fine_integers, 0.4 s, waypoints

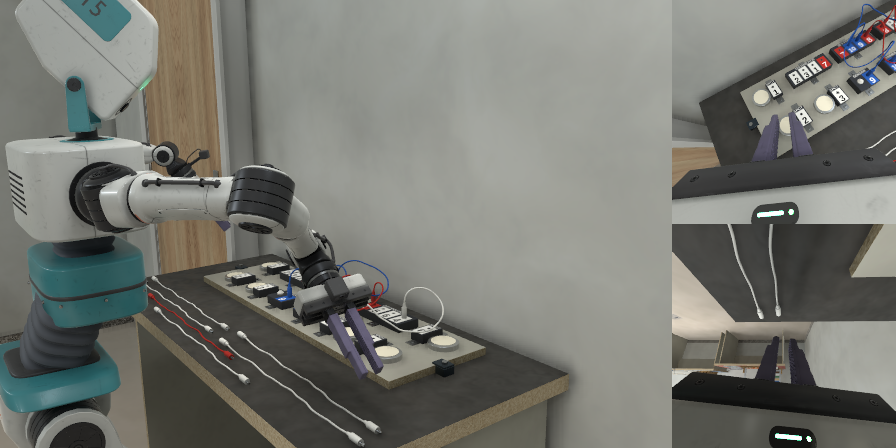R 356 -533 98, -3 -77 -63, 99 -12 10, 19. L 501 338 180, 53 -23 -82, -40 -92 0, 19. Base. Camera -234 -1322 554, 55 81 -21, 82 -56 -3
35638,-53305,9786,18229,15293,-7569,1856,50110,33813,17958,28230,-5798,8894,1881,0,0,0

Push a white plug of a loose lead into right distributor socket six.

34486,-55218,4917,16550,16311,-8629,1856,50110,33809,17914,28238,-5795,8885,1881,-2,3,2
